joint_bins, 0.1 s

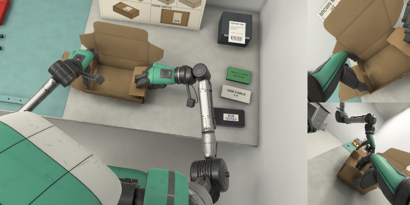R joints 26 25 -19 77 97 -83 -87, 463 -103 862, 1 50 -86, -7 86 50, 33, tips 15 23 124, 24 70 125, 7 71 125, -10 40 66, -21 39 60. L joints 22 24 -35 114 9 -81 36, 482 98 887, 4 1 -100, -100 9 -4, 92, tips 15 7 124, 24 -100 125, 6 -100 125, -10 -40 66, -21 -39 60. Torso joints 306. Base. Camera 49 -169 1829, 34 2 -94, 14 -99 3

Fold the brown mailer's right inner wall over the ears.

128 128 128 128 128 128 128 83 128 128 128 128 128 128 128 128 128 128 128 128 128 128 128 129 128 128 126 130 129 125 246 128 128 128 128 128 128 128 128 128 128 128 128 128 128 128 128 128 128 128
